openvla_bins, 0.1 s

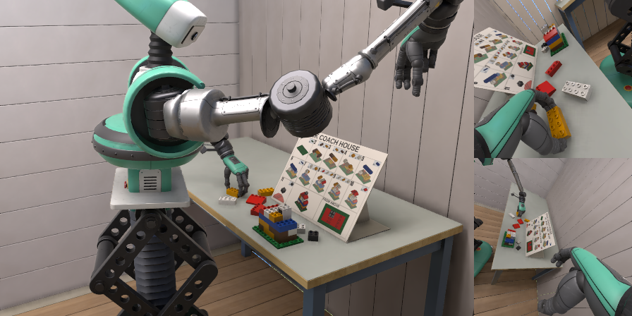R 363 -151 944, 1 95 30, 7 -30 95, 77, tips 15 1 124, 24 93 125, 6 92 125, -10 40 66, -22 39 59. L -7 128 1773, 2 96 29, -70 -20 68, 58, tips 15 -8 124, 24 -80 125, 6 -81 125, -10 -40 64, -21 -39 58. Base. Camera 1426, -1 -96 -30

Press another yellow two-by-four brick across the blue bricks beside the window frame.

128 128 128 128 128 128 204 128 128 128 128 128 128 128 128 128 128 128 128 128 128 128 128 128 128 128 128 128 112 128 127 128 128 129 128 128 128 128 128 128 127 128 128 127 128 128 128
